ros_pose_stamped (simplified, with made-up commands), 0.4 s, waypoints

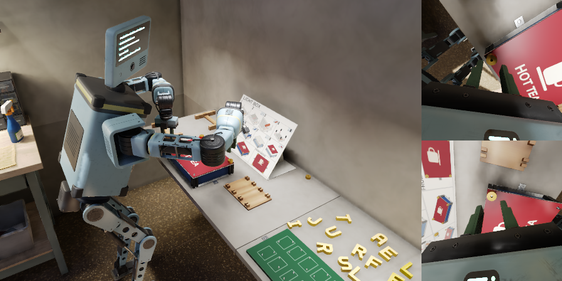R 516 -294 1014, 0 0 -100, -91 -41 0, 35. L 311 -9 989, 0 -1 -100, 71 -71 0, 34. Base. Camera -266 -1352 1842, 46 73 -51, 85 -53 1
right_pose: {position: {x: 0.5163, y: -0.2943, z: 1.0143}, orientation: {x: -0.841, y: 0.541, z: 0.003, w: 0.001}}
right_gripper: {position: 0.0348}
left_pose: {position: {x: 0.3113, y: -0.0086, z: 0.9886}, orientation: {x: 0.924, y: 0.383, z: -0.004, w: 0.003}}
left_gripper: {position: 0.0340}
base: {forward: 0.0000, left: 0.0000, turn_left: 0.000}

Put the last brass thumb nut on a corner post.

right_pose: {position: {x: 0.5163, y: -0.2946, z: 1.0142}, orientation: {x: -0.841, y: 0.541, z: 0.003, w: 0.001}}
left_pose: {position: {x: 0.3113, y: -0.0087, z: 0.9881}, orientation: {x: 0.924, y: 0.383, z: -0.004, w: 0.003}}
base: {forward: 0.0148, left: -0.0066, turn_left: 0.000}
